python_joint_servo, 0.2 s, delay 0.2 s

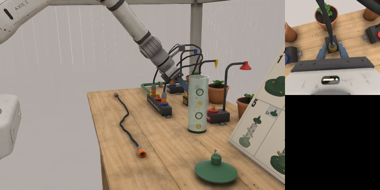R joints -15 51 87 -76 19 98, 788 127 63, 64 -16 -76, -24 -97 0, 40. Torso joints 487. Camera 290 -805 344, 30 91 -28, 95 -32 -2
arm.servo_j([-0.270, 0.883, 1.527, -1.324, 0.337, 1.708])
arm.gripper.move(0.040)
torso.move(0.487)

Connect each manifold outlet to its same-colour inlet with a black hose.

arm.servo_j([-0.292, 0.804, 1.618, -1.353, 0.348, 1.756])
